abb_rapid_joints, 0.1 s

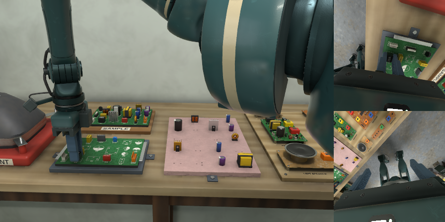R joints 131 20 -93 96 -50 97 -102, 352 -27 372, 0 0 -100, 0 -100 0, 110. L joints 15 123 -86 98 142 -31 67, 100 642 24, 0 0 -100, 86 51 0, 15. Torso joints 333. Base. Camera -282 120 372, 78 52 -36, 55 -83 0
T_ROB_R: MoveAbsJ [131.1,19.6,-92.6,96.2,-50.2,96.7,-101.8], vmax, fine, tool0;
T_ROB_R: g_MoveTo 110.0;
T_ROB_L: MoveAbsJ [14.8,122.8,-86.0,98.4,141.9,-30.7,66.9], vmax, fine, tool0;
T_ROB_L: g_MoveTo 15.1;
Set_torso [332.9];
Set_base [0.0,0.0,0.0];

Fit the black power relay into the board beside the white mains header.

T_ROB_L: MoveAbsJ [14.7,122.4,-86.1,98.3,141.8,-30.4,67.0], vmax, fine, tool0;
T_ROB_L: g_MoveTo 10.2;
Set_base [-0.1,-0.1,0.0];
